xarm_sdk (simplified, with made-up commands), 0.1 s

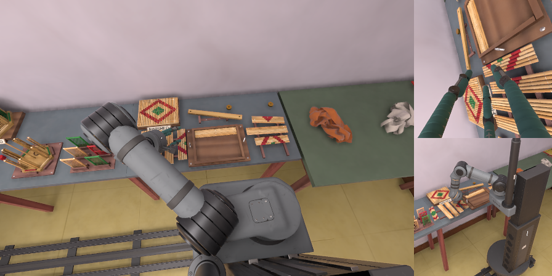R 471 263 94, 59 -45 -68, -81 -37 -46, 55. Base. Head -6 61. Camera 5 162 873, 48 -5 -87, -11 -99 0
arm.set_servo_cartesian([470.9, 263.0, 94.1, -145.9, -35.2, -87.0])
arm.set_gripper_position(366)
base.move(0.0, 0.0, 0.0)
head.move(-6.2, 60.9)

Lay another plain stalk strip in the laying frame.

arm.set_servo_cartesian([467.9, 291.4, 94.1, -146.3, -36.7, -77.7])
